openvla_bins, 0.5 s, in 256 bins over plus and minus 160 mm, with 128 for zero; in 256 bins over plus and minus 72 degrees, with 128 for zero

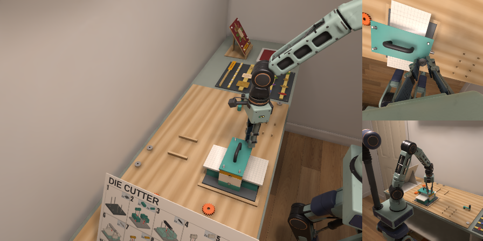R 259 72 954, 4 76 65, -11 -65 76, 23. Base. Camera 1657, -4 -76 -65

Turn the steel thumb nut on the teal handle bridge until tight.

128 128 128 128 129 129 63 128 128 128
